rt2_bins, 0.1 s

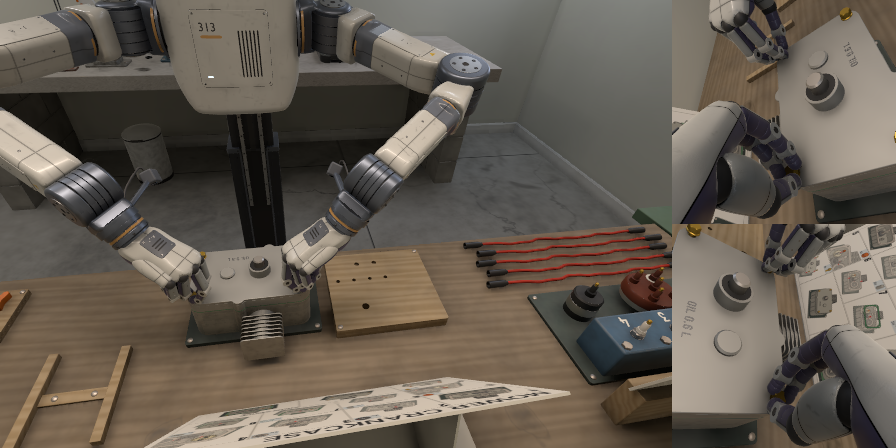R 559 -88 116, 2 4 -100, 43 90 5, 1, tips 16 40 122, 23 56 124, 6 55 124, -10 43 56, -22 42 51. L 562 106 117, 2 -4 -100, -25 97 -5, 0, tips 16 -40 123, 24 -56 125, 6 -52 124, -10 -43 56, -23 -42 51. Base. Camera 991 80 604, -76 14 -63, 16 99 3

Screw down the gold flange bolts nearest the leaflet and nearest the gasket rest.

0 128 128 128 128 128 109 255 128 131 127 128 127 128 128 127 127 128 129 126 128 128 126 128 128 128 128 128 107 255 128 129 128 128 128 128 128 127 128 128 128 128 128 128 129 128 128 128
